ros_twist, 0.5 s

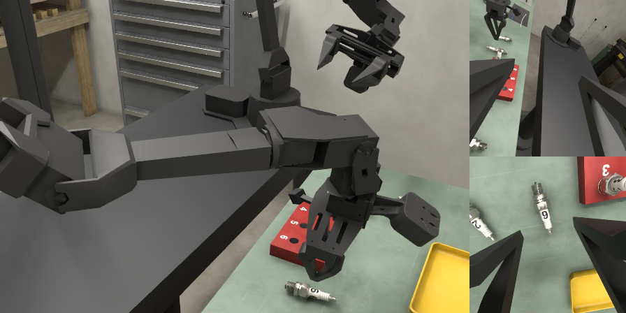R 395 -31 76, -12 10 -99, -15 98 12, 52. L 284 261 230, -14 -96 -25, -97 8 24, 66. Camera 550 -509 514, -46 74 -49, 85 53 0

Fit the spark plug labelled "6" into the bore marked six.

right_twist: {linear: {x: -0.009, y: 0.003, z: -0.040}, angular: {x: -0.04, y: 0.27, z: 0.05}}
right_gripper: {position: 0.042}
left_twist: {linear: {x: 0.000, y: 0.000, z: 0.000}, angular: {x: 0.00, y: 0.00, z: 0.00}}
left_gripper: {position: 0.066}
